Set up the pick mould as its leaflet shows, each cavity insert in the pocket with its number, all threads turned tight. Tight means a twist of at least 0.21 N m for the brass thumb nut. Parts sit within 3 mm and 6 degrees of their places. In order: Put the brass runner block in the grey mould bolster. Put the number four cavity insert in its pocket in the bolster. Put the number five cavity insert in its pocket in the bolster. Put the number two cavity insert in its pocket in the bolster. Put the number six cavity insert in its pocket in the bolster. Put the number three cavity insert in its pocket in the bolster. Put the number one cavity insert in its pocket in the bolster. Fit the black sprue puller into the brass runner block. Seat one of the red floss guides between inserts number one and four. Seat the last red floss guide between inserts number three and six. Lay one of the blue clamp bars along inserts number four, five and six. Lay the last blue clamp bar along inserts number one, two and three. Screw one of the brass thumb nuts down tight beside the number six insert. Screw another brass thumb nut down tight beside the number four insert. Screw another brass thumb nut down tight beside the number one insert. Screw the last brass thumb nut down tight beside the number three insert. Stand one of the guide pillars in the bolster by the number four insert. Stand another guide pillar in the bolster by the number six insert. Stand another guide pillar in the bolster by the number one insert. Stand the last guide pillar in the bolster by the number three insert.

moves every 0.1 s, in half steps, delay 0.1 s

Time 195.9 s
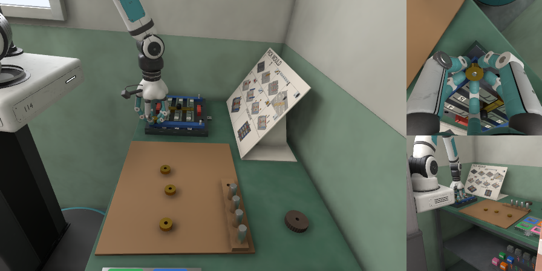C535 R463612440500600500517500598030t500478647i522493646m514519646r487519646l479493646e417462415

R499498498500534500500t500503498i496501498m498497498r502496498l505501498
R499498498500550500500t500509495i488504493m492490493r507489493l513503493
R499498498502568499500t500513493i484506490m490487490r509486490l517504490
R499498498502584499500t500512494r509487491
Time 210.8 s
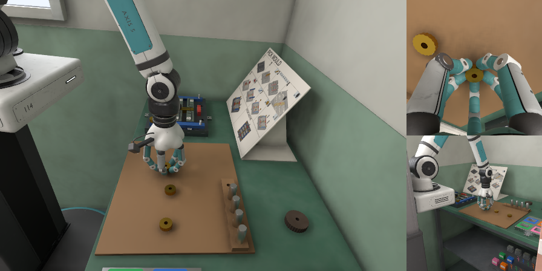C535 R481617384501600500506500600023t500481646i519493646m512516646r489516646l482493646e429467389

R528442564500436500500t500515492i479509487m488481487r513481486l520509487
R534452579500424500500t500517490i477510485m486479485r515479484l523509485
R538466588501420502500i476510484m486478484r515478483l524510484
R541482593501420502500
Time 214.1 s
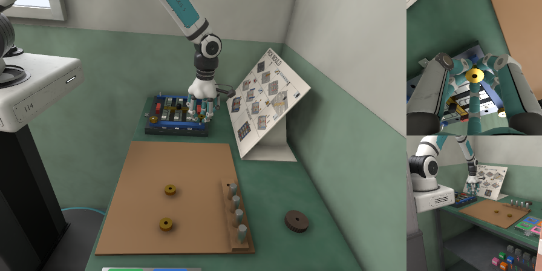C535 R506608441500600500401500483023t500481645i519494646m512516646r489517646l482494645e436476415

hold
R496498498
R496494498
R496490498
R497490500
R496492501
hold
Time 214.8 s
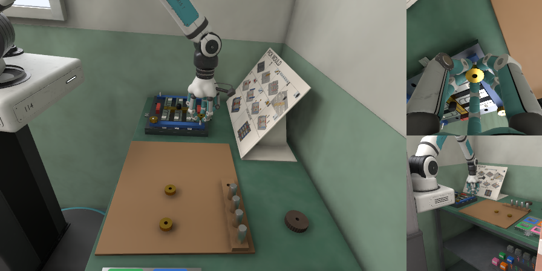C535 R506607441500600500401500483023t500481645i519494646m512516646r489517646l482494645e435475415

Ri477513483m485477483r514477483
hold
hold
R498498497
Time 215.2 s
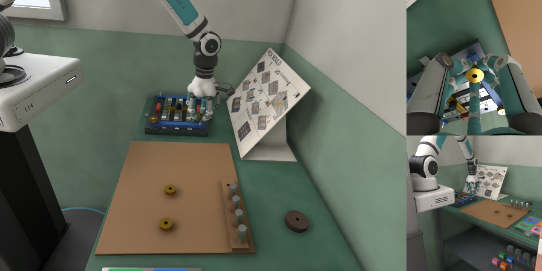C535 R506607441500600500401500483023t500481645i519494646m512516646r489516646l482494645e435475415

R498500497501500502500
R499502498
R499504498
R499504498
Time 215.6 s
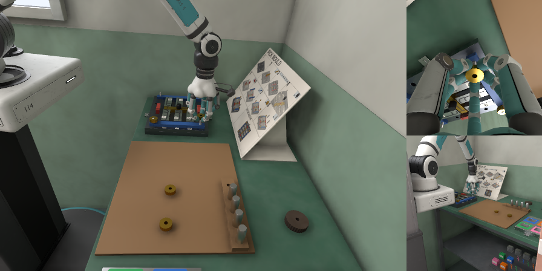C535 R506607441499600500401499483023t500481645i519495646m512516646r489516646l482494645e435475415

R499506498
R499508498
R499508498t501517490l522511485
R499508498
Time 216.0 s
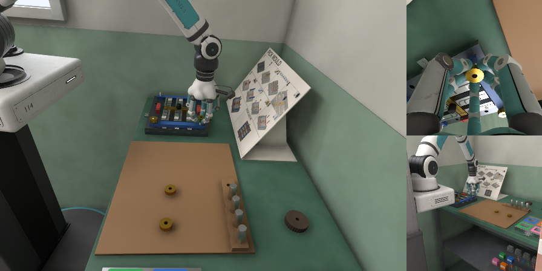C535 R506609441499600500401499483023t500481645i519495646m512516646r489516646l482494645e436476415

R496508498
R496506498
R499502498
hold
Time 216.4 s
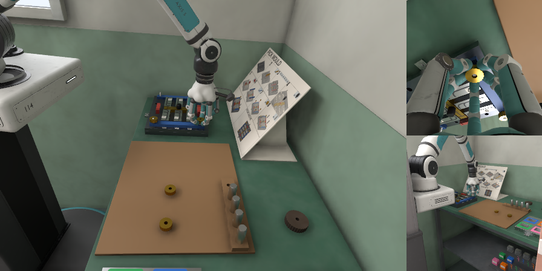C535 R506611441499600500401499483023t500481645i519495645m512516646r488516646l481494645e437477416

hold
R499500498500514500500t501515492i479511486m488479485r513479485l520511487
R499500498500534500500t501513493i481510488m489480487r512481487l518510489
R499498498500556500500t501512493i482510489m490481488r511482488l517509489
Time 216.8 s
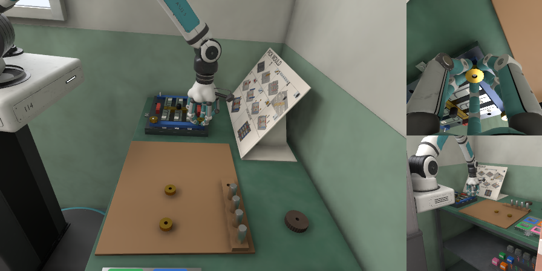C535 R506611441499600500400499491023t500481645i519495645m512516646r489517646l481495645e437477416

R499500498500576500500i483510489m490482488l516509490
R499500498499592498500t501511494i484510490m490483489r510483489l515508491
R499498498499602498500t501511494m490484489
R497500500500608500500t501510494
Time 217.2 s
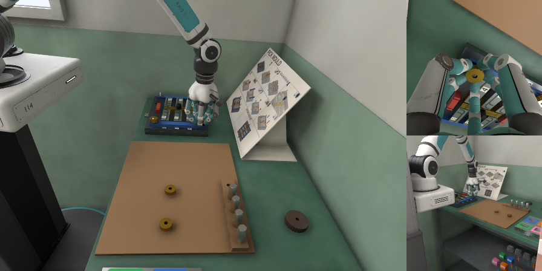C535 R506611441500600500412500548024t500481645i519495646m512516646r489517646l481495646e437477416

R499500498500608500500
R499498498500608500500
R499498498500608500500t501511494i483510489m488483488
R499498498500608500500t501511494m488482488r510481488l516508490
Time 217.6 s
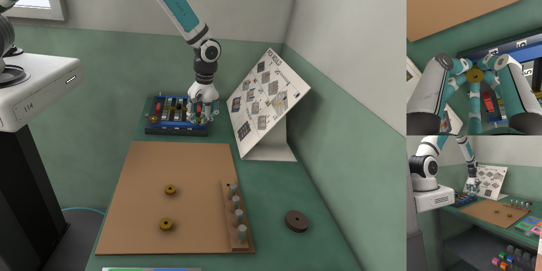C535 R506611441500600500475500597024t500481645i519495646m513516646r489517646l481495646e437477416

R500498500500606500500
R500498500500606500500
R500498500500608500500
R500498500500608500500
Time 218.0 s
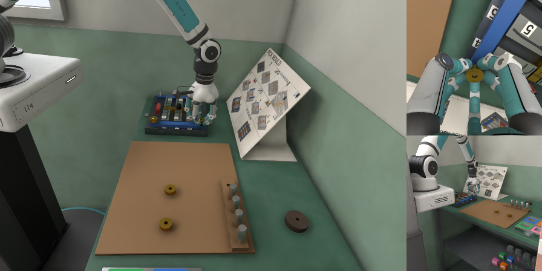C535 R505611441499600500552500585024t500481645i520495646m512516646r489517646l481495645e437477416

R500498500499608498500t501512494i482510488l516508490
R500498500499608498500
R502498499500606500500
R502498499500606500500
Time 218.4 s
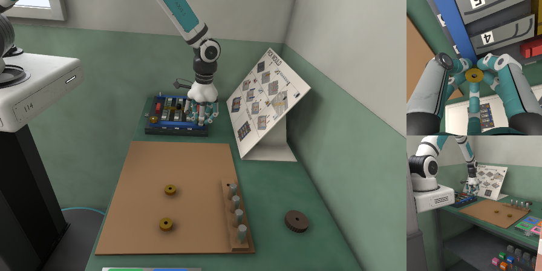C535 R505612441500600500598500521024t500481645i519495646m512516645r489517646l481494646e437477416

R500498497500608500500
R500498497500608500500t501512494i483510489m488484489r510483489l516508491
R500498497500608500500
R500498497499608498500
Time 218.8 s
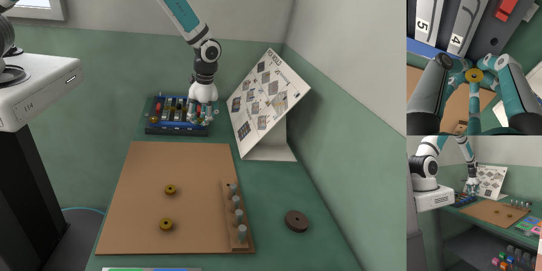C535 R505612441499600500583501444024t500480646i519495646m512516645r488516646l481494646e437477416

R500498497499608498500
R499498498499606498500t501511494i483509490r510484490l515508491
R500498497500606500500t501511494i484508490m490485490
R500498497500608500500t501511494r510485490
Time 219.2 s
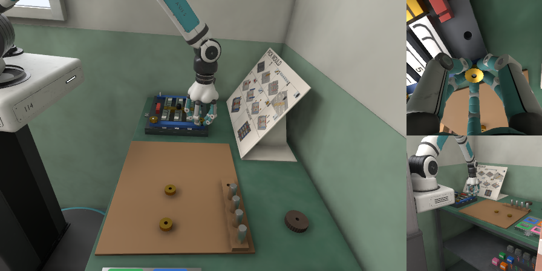C535 R506612441499600500518500402024t500481646i519495646m511516645r488516646l481494646e437477416

R499498498499608498500t501511495r510484490
R499498498499608498500t501511494
R499498498500604500500t501511494
R499498498500590500500
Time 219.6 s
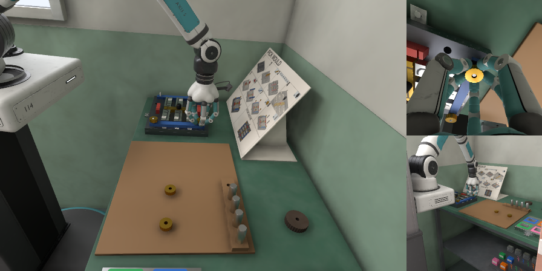C535 R506612441499600500441500419024t500481646i519495646m511516645r488516646l481494646e437477416

R499498498499570498500
R499498498499538498500
R499498498500512500500
R499498498500502500500
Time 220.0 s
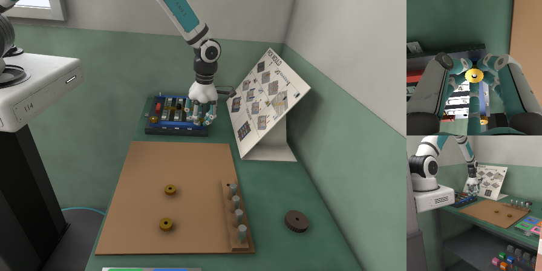C535 R506612441500600500413500450024t500481645i519495646m511517646r488517646l481494646e437477416

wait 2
Rt501508496i488506493m493488493r508488492l512506493
R499498498500498500500t500503499i496502498m497496498r503496498l504502498
R499498498500492500500t500499500i501500500m500501500r499500500l499500500
R498498497500484500500
